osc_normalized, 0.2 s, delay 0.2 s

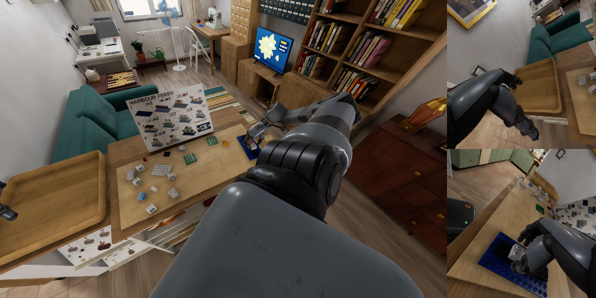R 244 -628 62, -1 2 -100, 63 77 0, 46, tips 17 16 124, 26 78 125, 6 78 125, -13 40 67. L 597 107 362, 0 0 -100, -100 0 0, 96, tips 17 13 122, 29 -106 123, 6 -107 125, -18 -107 121. Base. Head -58 51. Camera 91 -65 707, 34 -53 -78, -85 -53 0

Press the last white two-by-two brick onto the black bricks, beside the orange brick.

[0.163, 0.079, 0.043, -0.003, 0.002, -0.310, 0.02, 0.000, 0.000, 0.000, 0.000, 0.000, 0.000, 0.000, 0.000, 0.000, 0.000, 0.000, 0.000, 0.000, 0.000, 0.000, 0.000, 0.000, 0.000, -1.00, 0.000, 0.000, 0.000, 0.000, 0.000, 0.000, 0.000, 0.000, 0.000, 0.000, 0.000, 0.000, 0.000, 0.000, 0.000, 0.000, 0.000]
